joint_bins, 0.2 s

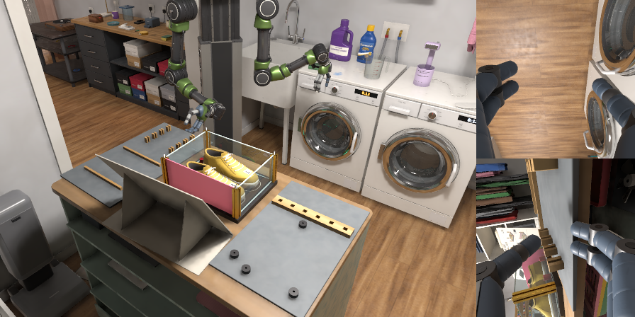R joints -36 -20 96 -116 -90 -74, 423 -257 890, 66 -71 -25, -17 18 -97, 32, tips 0 -25 145, 12 24 147, -12 23 146. L joints 77 -7 127 -28 -90 -140, 110 577 902, 0 0 -100, -57 82 0, 81, tips 0 50 146, 12 -48 147, -12 -49 147. Torso joints 623. Base. Camera 2020 -343 1748, -82 17 -55, 21 98 0

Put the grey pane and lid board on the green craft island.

134 128 128 126 134 131 62 128 128 128 128 128 128 128 128 128 128 128 128 128 128 128 166 128 128 128 128 128 128 128 128 128 128 128 128 128
